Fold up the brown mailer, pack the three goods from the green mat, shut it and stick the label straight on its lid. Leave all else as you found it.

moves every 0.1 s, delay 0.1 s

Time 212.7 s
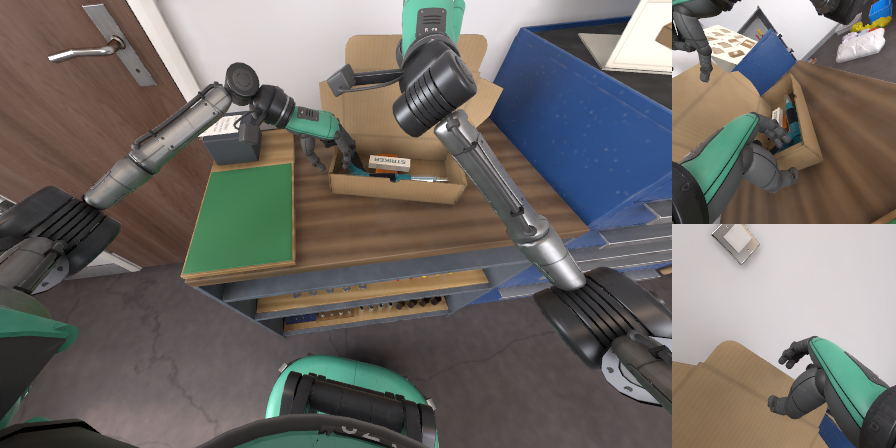C556 R526538366513556582508417556052t515514624i524580626m507580625r490540566l478539559e574577266 L494587349522597505402522499039t515480624i524427626m506426625r490460566l478461559e405560288 E512542

hold
hold
hold
hold
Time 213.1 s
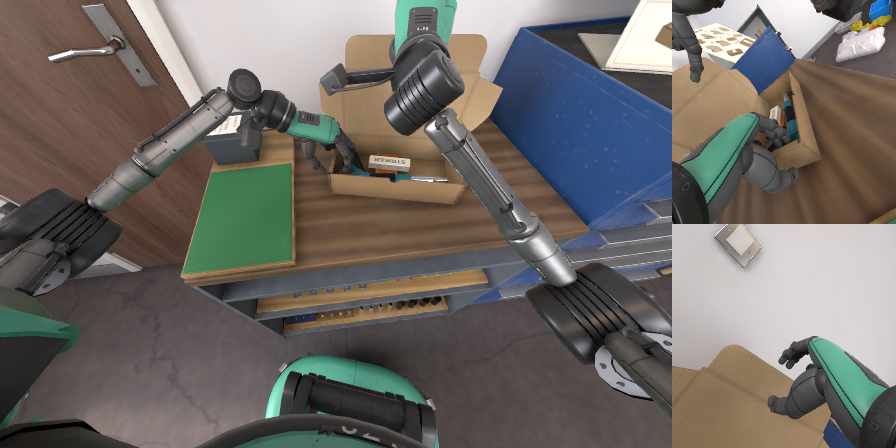C556 R526538366512556582508417555052t515514624i524580626m507580625r490540566l478539559e574577266 L494588349522597505402522499039t515480624i524427626m506426625r490460566l478461559e405560288 E512542

hold
R501500500
hold
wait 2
R504503522497500501500e505483511 Lt500495500i500506500m500505500
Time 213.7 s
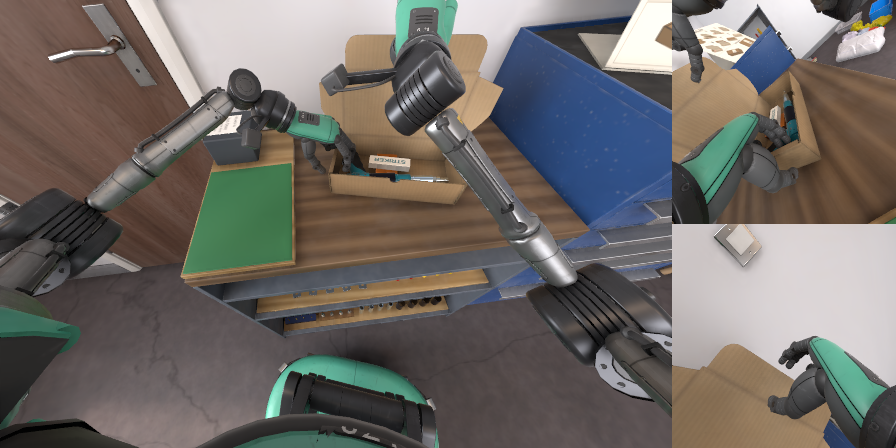C556 R526538366512556582508417555052t515514624i524580626m507580625r490540566l478539559e574577266 L494588349522597505402522499039t515480624i524427626m506426625r490460566l478461559e405560288 E512542

R508506541495501501500e502475519
R507509532496501501500 Li500506500m500505500
R502513511499500500500 Lt500496500i500506500m500505500
R500515497506500499500 Lt500496500i500506500m500505500
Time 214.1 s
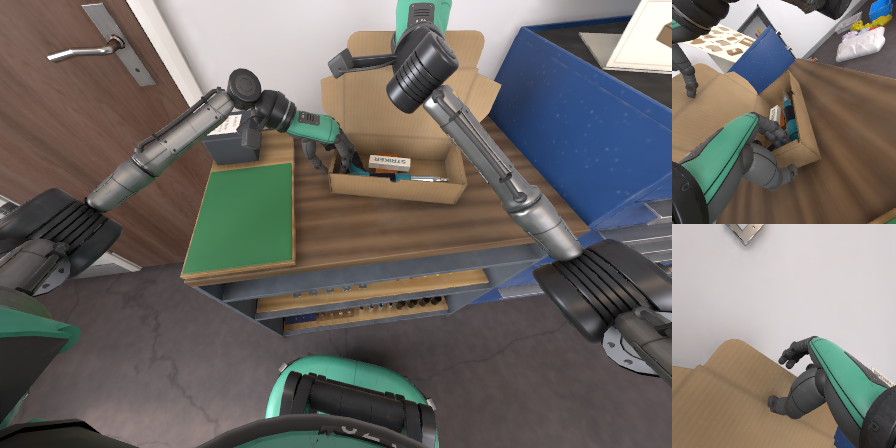C556 R528542378513560579510420559051t515514624i524580626m507580625r490540566l478539559e575571271 L494588349522597505402522499027t515475624i524434626m506433625r490460566l478461559e405560288 E512542

R499517492512500498500t500499500 Lt500496500i500506500m500505500
R498515493516499497500 Lt500496500i500506500m500505500
R498510495517499497500e499519483 Lt500496500i500506500m500505500
R499510496516500497500 Lt500496500i500507500m500506500
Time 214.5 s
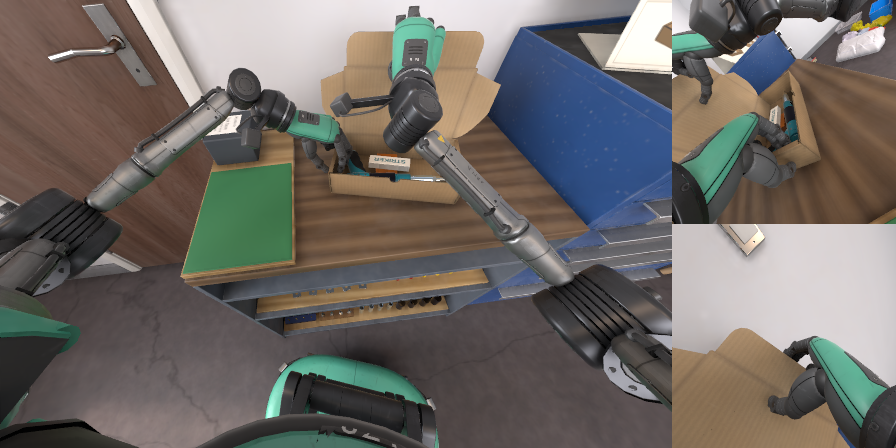C556 R528546376514542590507409541053t515514624i524584626m507580625r490540566l478539559e576579264 L494588349522597505402522499015t515470624i524442626m506439626r490460566l478461559e405560289 E512542

R499512497515500497500 Lt500495500i500507500m500506500
R498514497514500497500t500501500i500499500m500499500 Lt500495500m500501499
R498514497513500497500t501506500i499495500m499496500r500500499l501500499 Lt500495500i499501499
R499512499t501511499i499490500m499493499r500500497l501500497 Lt500497499i499506498m500504498
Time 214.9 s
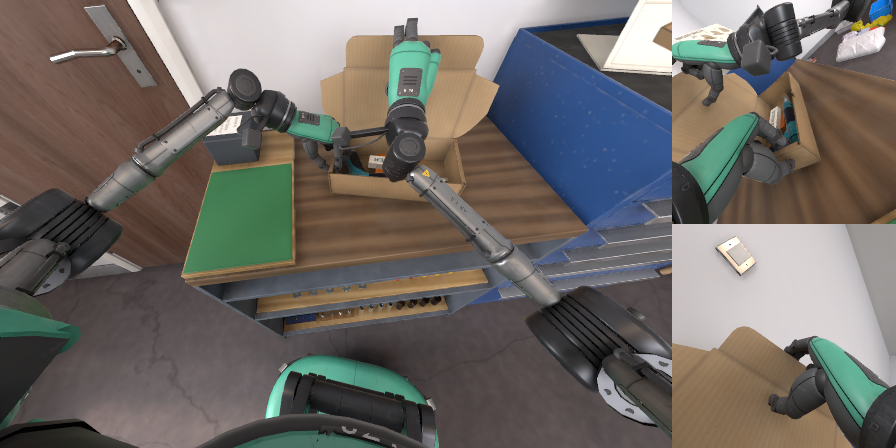C556 R527548373516522596504402521055t515517624i524591625m507583626r490540566l478539559e575583261 L494588349522597505402522499008t515466625i524446627m506441625r490460566l478461559e405560289 E512542

Rt501515498i499486500m499489498 Lt501491497i498509497m499508498r500499498l500500498
R500508503501500499500t501513498r500500497l501501497 Lt502485495i497512496m499511497r500500497l501500497
Rt501506499i499488501m500491499r500500497l501501497 Lt502483494i497512496m499510496r500500497
Rt500497501i500491501m500494500 Li497511496r500500497l501499497
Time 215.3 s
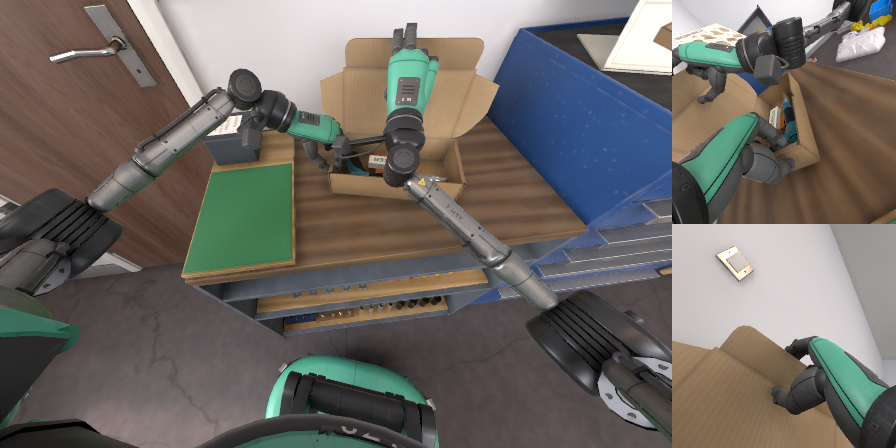C556 R527548373516519597503402518042t516529623i524589625m506581625r490540562l479540555e575583260 L494588349522597505402522499005t514465624i524447626m506444626r490460563l479461557e405560289 E512542

R500509502500500500500t500494501m500495500r500500498l500500498 Lt502487496i498508497m500506497
R500510499504500499500t500492501i500491500m500496499r500501500l501500500 Lt501496499i499503499m500502499r500500501l500500501
R499512495509500498500t500487502i500492501m500499500r500500502l500500503 Lt500501500i500499500m500499500
R499514494511500497500t499485501i500492500m500501500l500499504 Lt500502500i499499500m500499500
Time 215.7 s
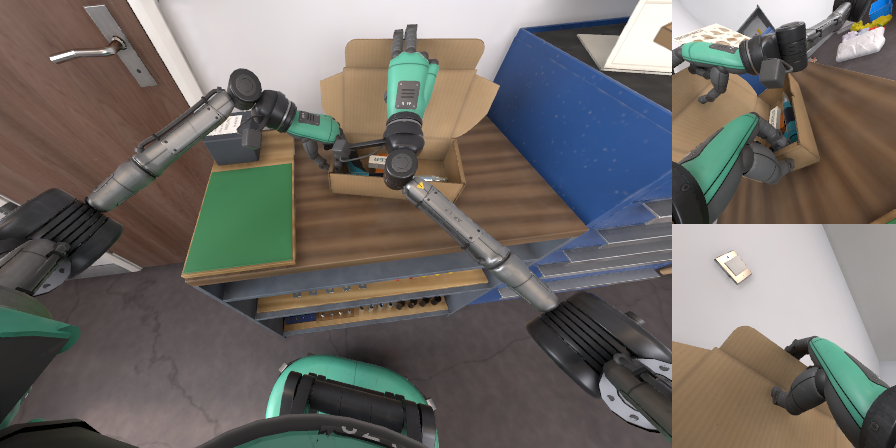C556 R527548371516511598503401511048t516524623i524591625m506583625r490540561l479540555e576584259 L494588349522597505402522499007t514466624i525446627m506442626r490460563l479461557e406560289 E512542

R498514493511500497500t499486501r500500502l500500502 Lt500502500i499498500m500499500
R498517491505500498500t499489500i499488500r500500502l500500502 Lt500503500i499498500m500498500
R497521488498500500500t500491500i499485501m500496500r500500502l500500502 Lt500505500i500493500m500495500
R497525488494500500500t500505500i499492502m500497500r500500502 Lt501510500i500483500m500489499r500500502l500500501
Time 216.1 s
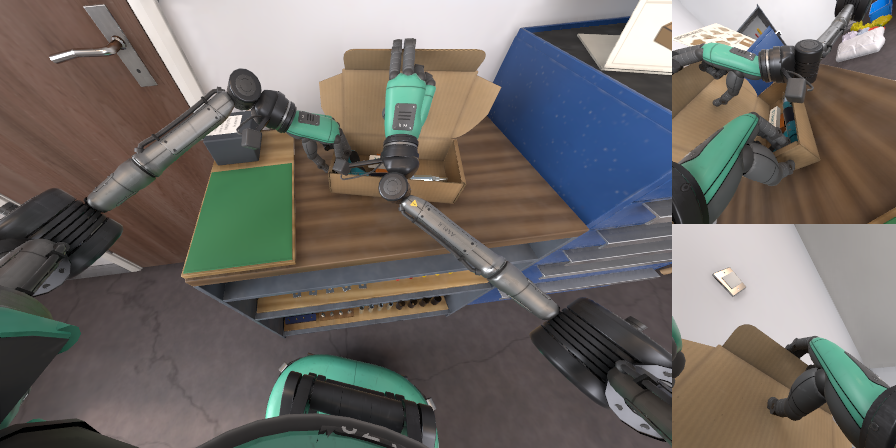C556 R526552366516503599501400503065t515509624i524592624m506586625r490540564l479539558e577586256 L494588349522597505402522499014t514470624i523443627m506439626r490460563l479461557e405560289 E512542

R498526490493500501500t501514499i500492501m500495499r500501500l500500499 Lt501514500i500483499m500486499l500500502
R499525493493500501500t501521498i500492501m500491499r500500497l501500497 Lt501517500i500483499m500484500
R499523495493500501500t501517497i500491500m500488498r500500497 Lt500511500i500489499
R499523498493500500500t500489501i500493500m500493500r500500502l500500502 Lt500505500m500494500r500500501l500500501
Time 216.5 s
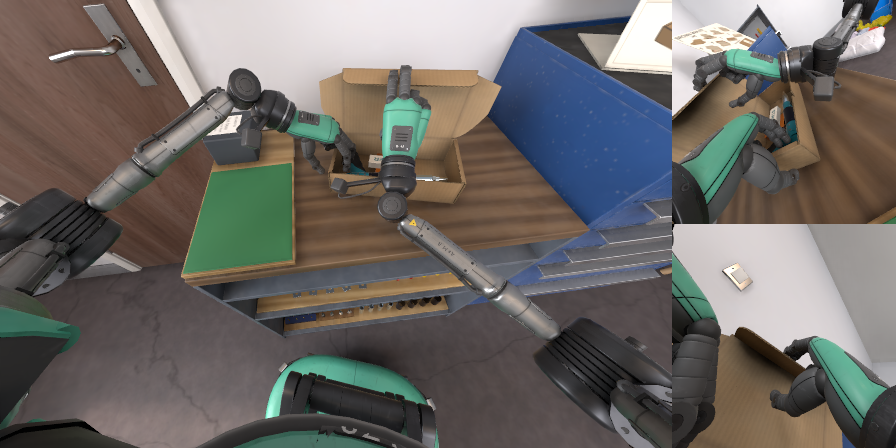C556 R525561362515512598503401511045t516528622i524588625m506587625r490540562l479539556e578589251 L494588349522597505402522499050t515487625i524422626m506422626r490460565l479461559e405560289 E512542

R500522500494500500500i500493500m500494500r500500502l500500502
R500517502495500501500i500493500m500493500r500500502 Lt500499500
Ri500493500m500491499r500500501l500500501
Ri499494500m500491499
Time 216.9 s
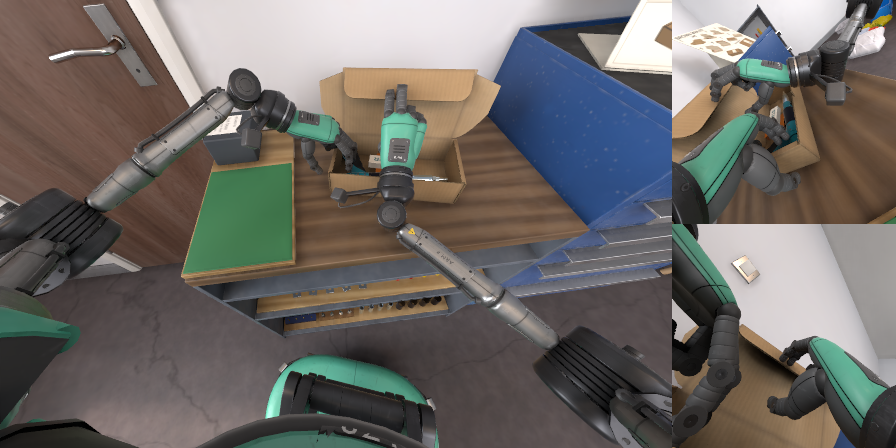C556 R525566362515517597503401517059t515511624i524583625m506586626r490540565l479539559e577590250 L494588349522597505402522499052t515487624i524419626m506420625r490460566l478461560e405560288 E512542

R501503501m500491499r500500501
hold
hold
hold
